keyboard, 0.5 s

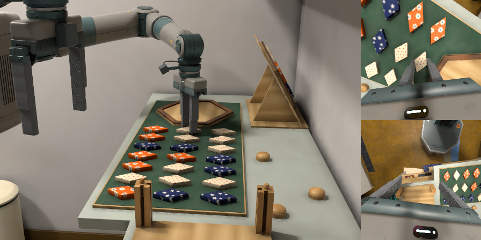R -216 236 724, 0 100 0, 37 0 93, 128. L 28 469 1311, 0 100 0, -49 0 87, 40. Base. Camera 500, 0 32 95, 100 0 0

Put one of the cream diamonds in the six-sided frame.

L> a1 r23 w4 q2 x10
